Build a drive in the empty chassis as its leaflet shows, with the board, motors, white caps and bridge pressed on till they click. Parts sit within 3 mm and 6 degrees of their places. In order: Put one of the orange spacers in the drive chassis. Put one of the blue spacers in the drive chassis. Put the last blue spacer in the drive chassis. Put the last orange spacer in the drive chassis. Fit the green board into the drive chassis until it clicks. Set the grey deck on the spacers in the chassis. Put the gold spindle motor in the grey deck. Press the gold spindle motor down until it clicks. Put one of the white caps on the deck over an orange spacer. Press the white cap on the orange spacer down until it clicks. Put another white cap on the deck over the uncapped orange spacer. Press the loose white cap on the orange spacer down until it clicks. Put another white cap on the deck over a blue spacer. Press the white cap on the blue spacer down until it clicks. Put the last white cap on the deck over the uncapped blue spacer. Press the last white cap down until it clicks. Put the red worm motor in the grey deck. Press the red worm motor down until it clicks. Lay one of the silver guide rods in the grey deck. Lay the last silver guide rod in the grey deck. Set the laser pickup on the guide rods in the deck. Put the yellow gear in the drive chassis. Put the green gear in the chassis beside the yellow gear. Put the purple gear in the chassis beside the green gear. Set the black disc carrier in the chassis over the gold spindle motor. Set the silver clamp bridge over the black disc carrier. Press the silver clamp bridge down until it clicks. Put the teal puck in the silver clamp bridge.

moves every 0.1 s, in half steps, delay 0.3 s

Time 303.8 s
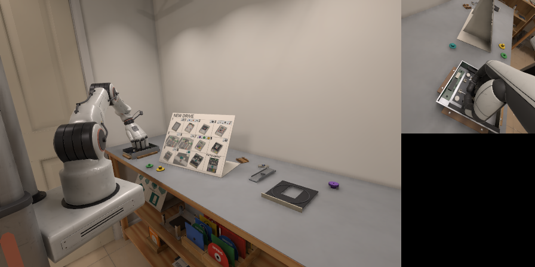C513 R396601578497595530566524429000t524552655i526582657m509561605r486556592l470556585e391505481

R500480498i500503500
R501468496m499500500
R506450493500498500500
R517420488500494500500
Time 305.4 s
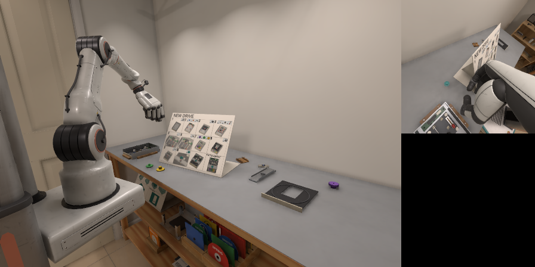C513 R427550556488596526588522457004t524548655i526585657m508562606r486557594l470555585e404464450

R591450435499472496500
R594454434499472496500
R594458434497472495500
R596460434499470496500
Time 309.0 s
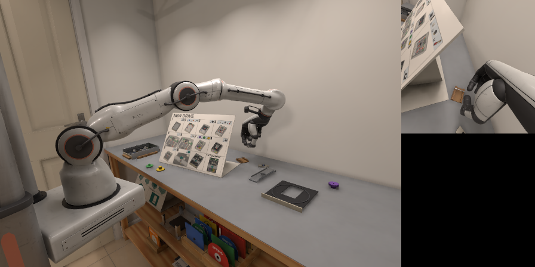C513 R555585504483599499478497597004t524548655i525585657m509562605r486557594l470555585e483510432

R489526520502496500500
R490518514502496499500
R491518512
R491512510500498498500
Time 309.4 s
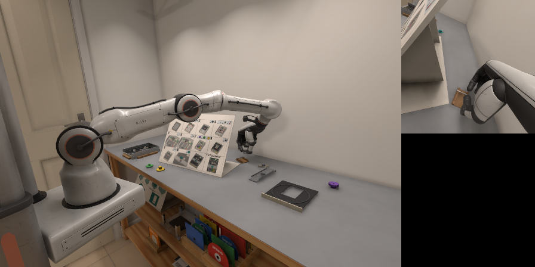C513 R552594511483599498471497596004t524548655i525585657m509562605r486557594l470555585e485521437

R492512506500498500500
R495508505
R497506503
hold
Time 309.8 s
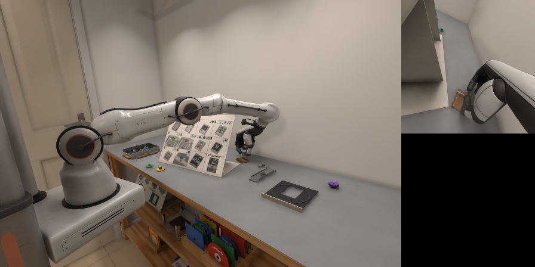C513 R550598513484599498468496595004t524548655i525585657m509562605r486557594l470555585e484523438

hold
hold
hold
R496498499500498500500
R494498499
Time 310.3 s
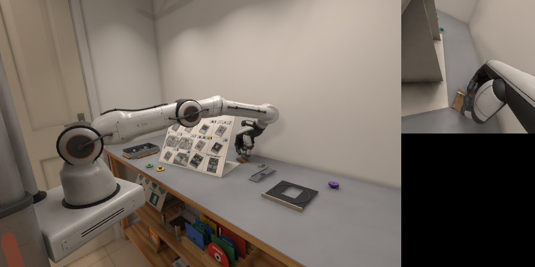C513 R550600514483599499468496595004t524548655i525585657m509562605r486557594l470555585e485526439

hold
hold
hold
R496506499
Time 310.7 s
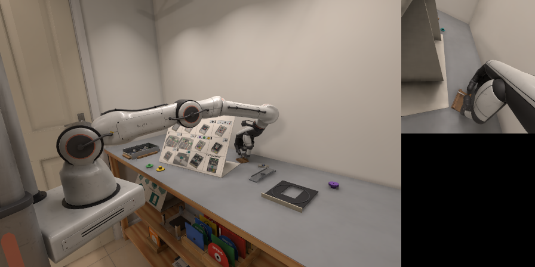C513 R550600514483599498467496594004t524548655i525585657m509562605r486557594l470555585e485526439

R496514499502500499500
R496514499
R498506500
R498502500
hold
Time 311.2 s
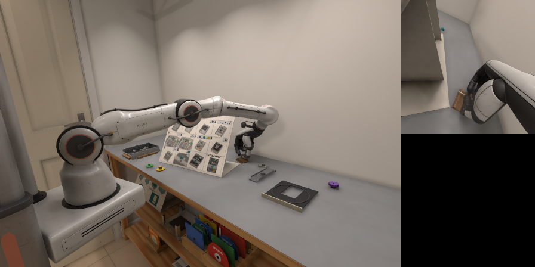C513 R549601514483599499467496594004t524548655i525585657m509562605r486557594l470555585e484525439

hold
Rt500505500i500495500
hold
Rt501505500i501495500
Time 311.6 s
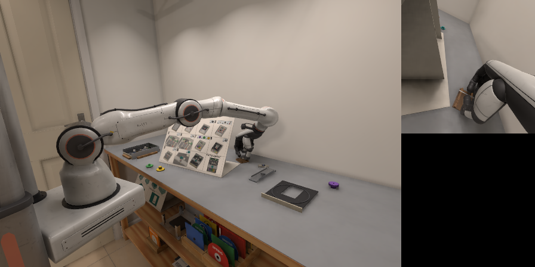C513 R550603514484599499467495594004t524548655i525585657m509562605r486557594l470555585e484525439

Rt501504500i501495500
Rt500503500i501495500
Rt500504500i501495500
Rt500504500i500496500
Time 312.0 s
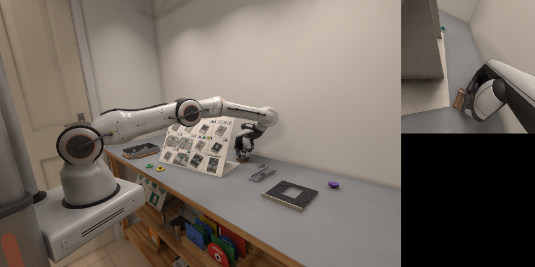C513 R550603514484599499467495594000t524554655i526580657m509561605r486557594l470555585e484525439

Rt500502498i500497498m500500499r500500499l500500499
Rt500502498i500497498m500500496r500500496l500500497
Rt501504497i501495497m500499495r500500496l501500496
Rm500500495r500500496l501501496
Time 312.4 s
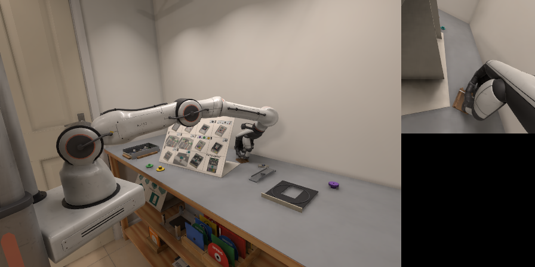C513 R550603514484599499467495594000t525557656i527575658m509561605r486557594l470555585e484525439

R498496500m500500495r500500496l501501496
R499494498t500505498m500500496r500500496l501501496
R499490498m500500496r500501496l500501497
R499486496m500500496r500501496l500501497
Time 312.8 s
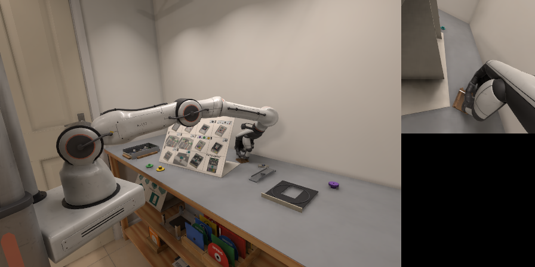C513 R550603514484599499467495594000t525557655i527574657m509561599r486557589l470556580e484525439

R499482494m500500496r500501496l500501497
R500480490500502500500m500500496r499501497l500501497
R500478490
R503476488500502500500m500502498r499502498l500501498
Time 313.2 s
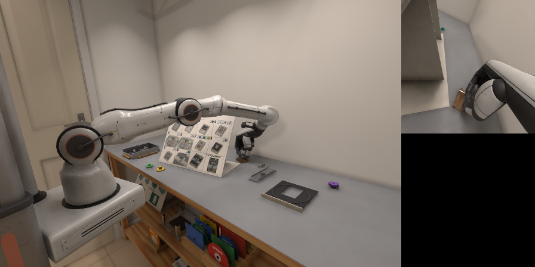C513 R550601514484599499467495594000t525557655i527575657m509561595r486557584l470557576e484524439

R503476486500504500500
R504474482500506500500
R506464475500506500500m500501499r500502499
R510456467500508500500
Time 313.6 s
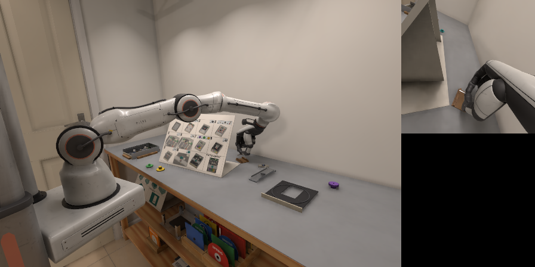C513 R551596511484599500469495595000t525557655i527575657m509563590r486559580l469559573e484521438

R513442456500514500500
R515424444500520500500
R514408433500524500500
R510400430500530498500
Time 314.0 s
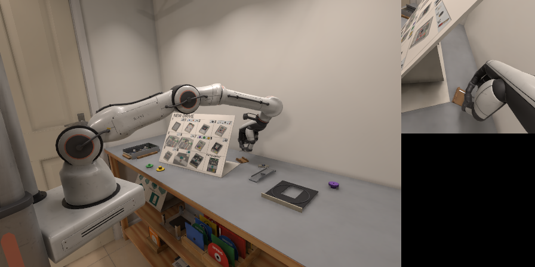C513 R553590507484599501474495596000t525557655i527575657m509564589r486561579l469559572e484512434

R502398433500534498500
R492396438502538500500
R481400450502542500500
R470404462500544500500
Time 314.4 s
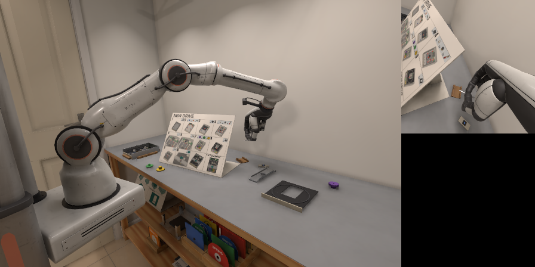C513 R556569492485599505495494600000t525557655i527575657m509564589r486561579l469559572e478493425

R459408472500544498500
R450416486500546498500
R441424496500546498500
R435436507499544498500
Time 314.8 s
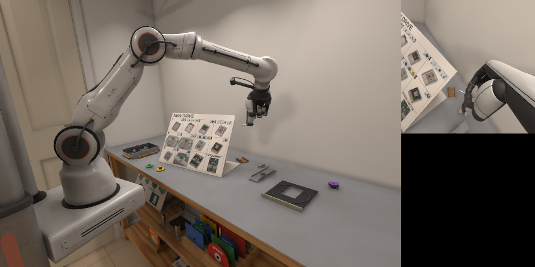C513 R552548482487598511527493596000t524557655i527575657m509564589r486561579l469559572e462471415

R431444514499542498500
R433456521500538500500
R437464522500532500500
R443474524498528500500
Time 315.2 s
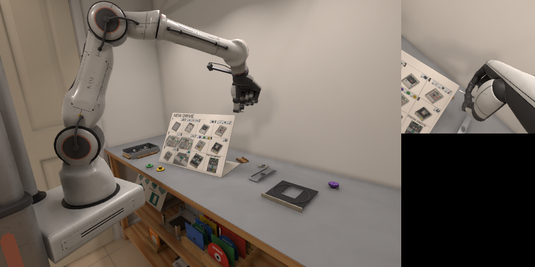C513 R542535482492599515555491583000t524557655i527575657m509564589r486561579l469559572e437455410

R447480524498526500500
R451484523500524500500
R454486522500522500500
R455488524500520500500
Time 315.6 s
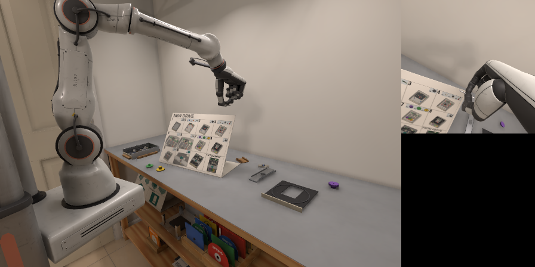C513 R527527487497599517576491564000t524557655i527575657m509564589r486561579l469559572e418450406

R455490524500520500500
R455494524500520500500
R455496524500518500500
R453496526498518500500
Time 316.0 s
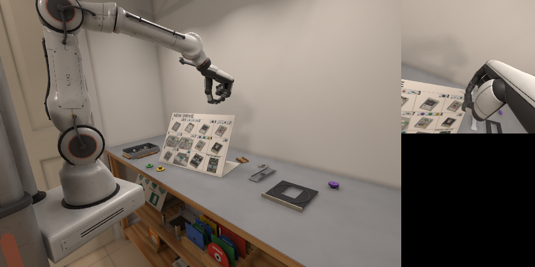C513 R517525492500599517586491550000t524557655i527575657m509564589r486561579l469559572e409449402

R452496528498520500500
R447498533500522500500
R442504536500524500500
R433506542500528500500
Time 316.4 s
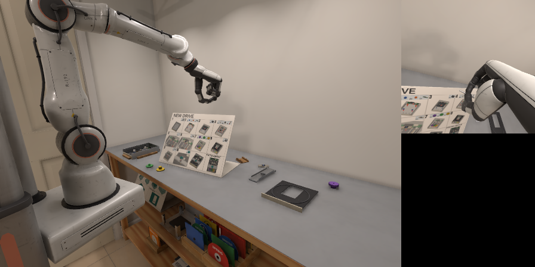C513 R508524497504599516592490537000t524557655i527575657m509564589r486561579l469559572e404449399

R423508550500530500500
R412514557498534500500
R405522564498536501500
R402530567498536501500
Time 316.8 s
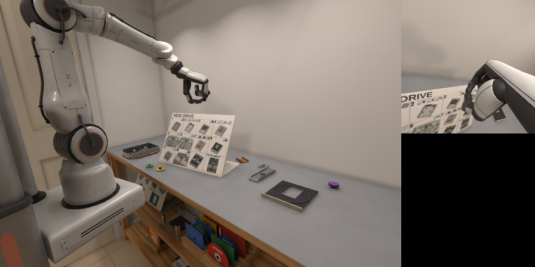C513 R494525505508599515598490518000t524557655i527575657m509564589r486561579l469559572e404449397

R402536567498536501500
R402542567500536502500
R404546566500534502500
R409552563497532503500
